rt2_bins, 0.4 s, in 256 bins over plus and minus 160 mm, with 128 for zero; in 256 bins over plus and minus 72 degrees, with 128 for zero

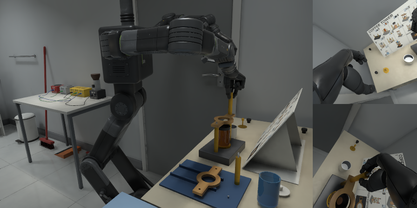R 466 -10 257, 0 0 -100, 52 85 0, 11, tips 15 34 124, 24 60 125, 6 60 125, -10 40 63, -21 39 56. L 449 289 417, 0 0 -100, -95 30 0, 70, tips 15 -4 124, 24 -89 126, 6 -90 126, -10 -40 66, -22 -39 59. Base. Camera 370 -1037 503, -23 94 -27, 97 23 -5

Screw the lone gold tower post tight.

0 128 128 128 128 128 65 255 128 131 127 128 126 127 129 127 127 128 128 126 128 128 127 128 128 128 128 128 128 68 128 128 128 128 128 128 128 128 128 128 128 128 128 128 128 128 128 128
